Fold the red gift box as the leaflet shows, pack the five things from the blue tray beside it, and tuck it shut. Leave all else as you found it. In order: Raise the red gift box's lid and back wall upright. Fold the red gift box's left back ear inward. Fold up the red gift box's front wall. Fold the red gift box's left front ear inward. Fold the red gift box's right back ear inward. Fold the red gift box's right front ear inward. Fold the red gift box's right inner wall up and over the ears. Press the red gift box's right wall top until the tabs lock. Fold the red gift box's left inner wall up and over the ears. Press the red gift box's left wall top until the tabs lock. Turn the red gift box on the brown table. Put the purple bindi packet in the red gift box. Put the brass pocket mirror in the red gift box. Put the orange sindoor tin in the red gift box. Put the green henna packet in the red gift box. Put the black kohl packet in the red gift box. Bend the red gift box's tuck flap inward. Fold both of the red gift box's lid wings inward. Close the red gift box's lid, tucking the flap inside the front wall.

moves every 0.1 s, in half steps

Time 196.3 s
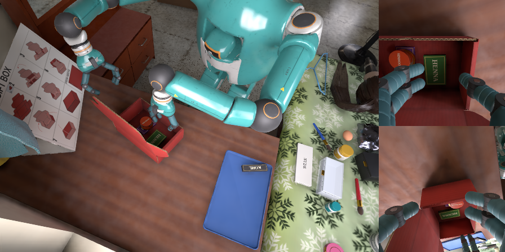C560 R432661384530593477573493568060t500461638i512538639m488538639e427623469 L492670351499600500574500433044t500531646i512469647m488470647e560621330

L607502485501520498500t500497499i500503499m500503499e595500459
L608504486501520498500t500497500i500503500m500503500
L608504486500520500500t500497500i500502500m500503500
L608506486501518498500t500493499i500505499m500506499
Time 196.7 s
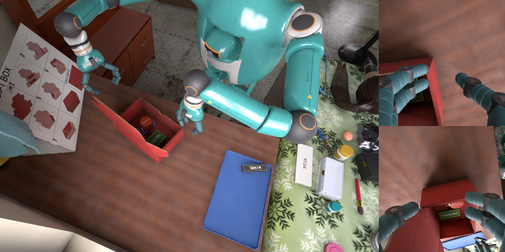C560 R432660384530593477573493568060t500461638i512538639m488538639e427623469 L515670348499600500563500422035t500526645i512474646m488475647e582621322

L608506486501518498500t500499500i500501500m500502500
L607506485501520498500m500499500
L607506485499520497500i500499501
L603506483498520499500
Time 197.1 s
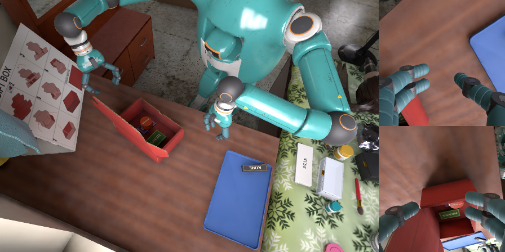C560 R432660384530593477573493568060t500461638i512538639m488538639e427623469 L539671344500600500551500414034t500526645i512474647m488475646e606618320

L595510481500520500500
L574518475501520498500
L553524466501520498500
L542528461500520500500
